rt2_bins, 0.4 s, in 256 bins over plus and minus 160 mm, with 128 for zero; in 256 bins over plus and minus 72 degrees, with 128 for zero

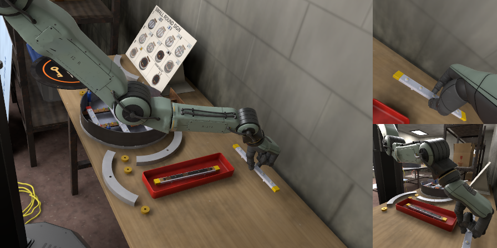R 751 310 63, 0 1 -100, 77 64 0, 2, tips 19 42 148, 21 74 150, 8 52 81, -13 49 72. Base. Camera 607 -714 908, -10 80 -59, 96 23 16

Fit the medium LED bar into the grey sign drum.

0 91 120 151 128 128 120 255 128 128 128 128 128 128 128 129 126 128 129 125 128 128 128
